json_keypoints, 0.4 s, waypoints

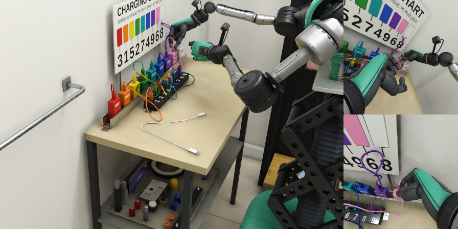R 680 -173 120, 6 58 -82, 99 -16 -4, 0, tips 13 36 125, 16 57 126, 6 45 63, -10 43 56, -22 42 51. L 517 -102 167, 17 -94 -31, -98 -17 -3, 14, tips 17 -26 106, 17 -68 107, 6 -43 74, -10 -41 66, -22 -39 59. Base. Camera 28 1398 744, 33 -80 -50, -92 -40 4
{"right": {"points": [673.2, -241.9, 218.0, 670.2, -171.3, 120.6, 689.9, -174.4, 119.8], "thumb": [12.9, 36.3, 125.1], "index": [16.1, 57.4, 126.3], "middle": [6.4, 45.1, 62.7], "ring": [-9.8, 43.1, 55.9], "little": [-22.0, 41.9, 51.0]}, "left": {"points": [496.7, 10.3, 204.1, 500.4, -105.0, 166.8, 534.3, -99.1, 167.8], "thumb": [17.0, -26.1, 106.3], "index": [17.3, -67.6, 107.3], "middle": [6.4, -43.4, 73.8], "ring": [-9.7, -40.7, 65.7], "little": [-21.6, -39.0, 59.4]}, "base": [0.0, 0.0, 0.000]}

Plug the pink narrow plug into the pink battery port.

{"right": {"points": [674.2, -241.2, 208.6, 670.2, -171.0, 110.9, 690.2, -174.1, 109.9], "thumb": [18.9, 72.8, 107.6], "index": [23.1, 22.9, 107.8], "ring": [-9.9, 42.9, 55.9], "little": [-21.3, 41.2, 51.8]}, "left": {"points": [497.6, 10.0, 204.0, 501.2, -105.3, 166.6, 535.1, -99.4, 167.6], "thumb": [17.0, -25.8, 106.3], "index": [17.3, -67.5, 107.3], "middle": [6.4, -43.8, 73.1], "ring": [-9.7, -40.7, 65.8], "little": [-21.4, -39.0, 59.5]}}
